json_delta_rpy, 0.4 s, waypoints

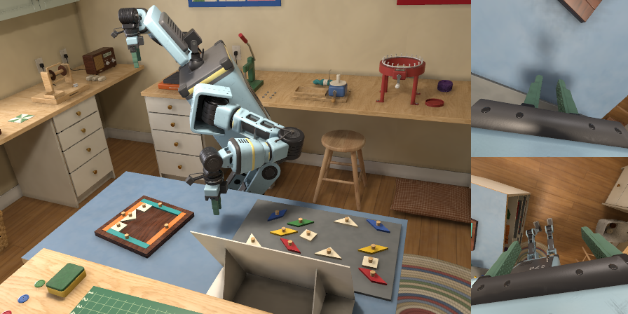R 390 -185 447, 0 0 -100, 0 -100 0, 110. L 106 543 69, 0 0 -100, -29 -96 0, 26. Base. Camera 110 1813 971, -6 -87 -48, -99 11 -8

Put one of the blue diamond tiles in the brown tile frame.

{"right": {"position": {"x": -0.1, "y": 0.0, "z": 0.3}}, "left": {"position": {"x": -164.4, "y": 15.2, "z": -0.4}, "rotation": {"roll": -0.1, "pitch": 0.3, "yaw": -2.4}}}
